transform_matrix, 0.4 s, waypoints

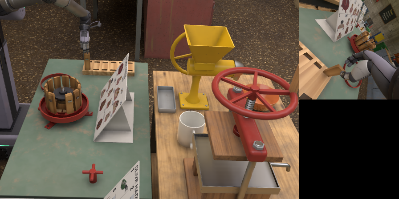R 505 -141 165, -1 0 -100, 0 -100 0, 24, tips 13 20 104, 20 58 105, 5 57 105, -8 34 55. Base. Camera 756 -2003 1225, 6 79 -60, 100 -3 6
matrix: 1.000 0.002 -0.006 0.505 0.002 -1.000 0.001 -0.141 -0.006 -0.001 -1.000 0.165; gripper: 0.024; thumb: 0.013 0.020 0.104; index: 0.020 0.058 0.105; middle: 0.005 0.057 0.105; ring: -0.008 0.034 0.055
base: 0.000 0.000 0.000

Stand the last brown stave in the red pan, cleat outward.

matrix: 1.000 0.008 -0.006 0.505 0.008 -1.000 0.003 -0.141 -0.006 -0.003 -1.000 0.163; thumb: 0.013 0.021 0.105; middle: 0.005 0.058 0.105; ring: -0.008 0.034 0.056
